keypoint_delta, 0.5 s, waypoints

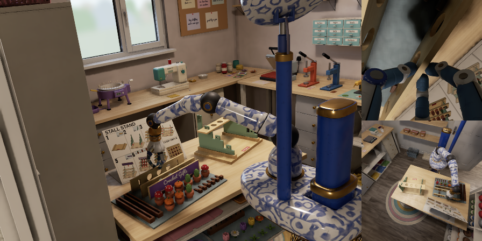R -201 782 1556, -6 100 5, -69 -8 72, 10, tips 0 -16 147, 12 7 147, -7 6 147. Base. Camera 1661, -3 33 94, 99 10 0

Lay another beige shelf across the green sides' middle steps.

R501477501508502489490500508t500529483i470482476m530481472 B500500500
